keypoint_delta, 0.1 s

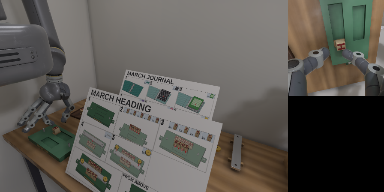R -376 391 586, -8 99 -11, -67 -14 -73, 26, tips 0 -26 175, 30 122 160, 0 23 178, -30 123 157. Base. Camera 1265, 1 42 91, 100 -2 0

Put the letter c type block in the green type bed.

R509500516499500491493501511t500500501i500503496m500501501r500502500 B500500500
